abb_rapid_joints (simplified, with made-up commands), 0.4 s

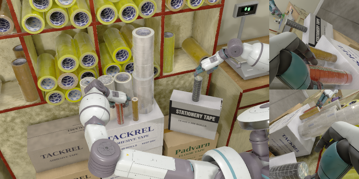R joints 137 47 -81 104 105 -57 -41, 764 -57 1112, 46 7 -88, -3 100 6, 45, tips 21 13 153, 22 102 154, 8 54 93. L joints -6 111 40 86 147 -66 -107, 748 478 1023, 44 -7 -90, 13 99 -2, 45, tips 22 -24 154, 30 -88 155, 5 -90 155. Torso joints 306. Camera -419 690 2122, 74 -20 -64, -29 -96 -4
T_ROB_R: MoveAbsJ [137.1,46.7,-81.5,104.0,104.7,-56.8,-41.2], v10, fine, tool0;
T_ROB_R: g_MoveTo 44.9;
T_ROB_R: Set_thumb [21.4,13.2,153.1];
T_ROB_R: Set_index [21.7,102.5,154.4];
T_ROB_R: Set_middle [8.4,54.4,92.8];
T_ROB_L: MoveAbsJ [-6.5,111.4,39.5,86.3,147.2,-65.8,-106.7], v10, fine, tool0;
T_ROB_L: g_MoveTo 45.0;
T_ROB_L: Set_thumb [21.6,-23.7,153.8];
T_ROB_L: Set_index [29.9,-88.0,154.6];
T_ROB_L: Set_middle [5.4,-90.4,154.8];
Set_torso [306.1];

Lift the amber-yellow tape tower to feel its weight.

T_ROB_R: Set_thumb [21.4,13.3,153.1];
T_ROB_R: Set_middle [8.5,54.4,92.3];
T_ROB_L: g_MoveTo 60.6;
T_ROB_L: Set_thumb [21.7,-17.8,153.8];
T_ROB_L: Set_index [29.9,-98.1,154.6];
T_ROB_L: Set_middle [5.4,-98.5,154.8];
